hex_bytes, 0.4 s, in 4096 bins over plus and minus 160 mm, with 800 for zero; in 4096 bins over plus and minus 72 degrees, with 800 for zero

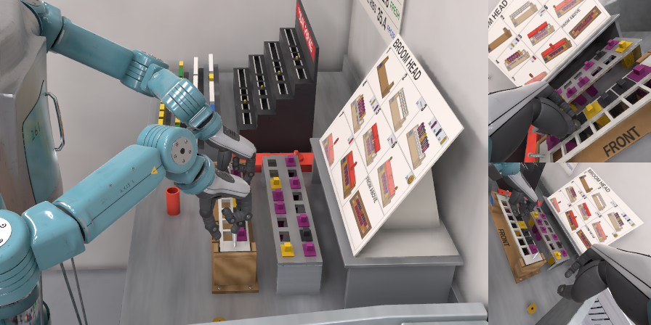R -20 696 922, 0 100 0, 88 0 48, 9, tips 15 30 124, 16 64 125, 6 44 74. L -1 794 1211, 2 100 -1, -100 2 -9, 2, tips 15 -34 124, 16 -57 126, 7 -45 63. Base. Camera 899, 1 52 85, 100 -2 0

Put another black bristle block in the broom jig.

800800800800800800E818008008008008008008008008007FC7FD783800800808EB580084E8067F97B280880080080E800800800
